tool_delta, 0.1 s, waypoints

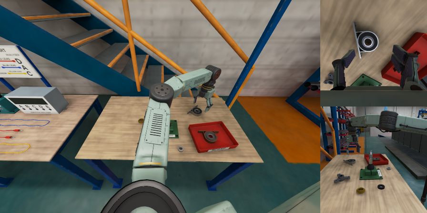R 288 508 561, 0 100 -1, 62 -1 -79, 95. Base. Camera 602, 0 68 74, 100 0 0

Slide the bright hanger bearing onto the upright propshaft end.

R508488505501500495500 B500500500
